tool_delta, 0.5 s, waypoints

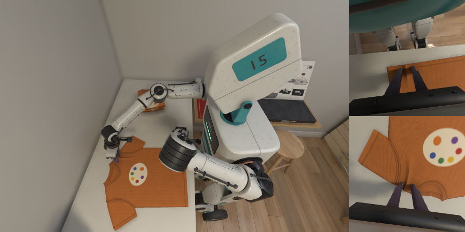R -322 879 414, -13 99 0, 1 0 -100, 30. L 57 880 417, 7 100 0, 0 0 -100, 33. Base. Camera 1675, 1 77 64, 100 -1 0

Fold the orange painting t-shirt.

R500500502500501500499 L500500502500500500498 B500500500
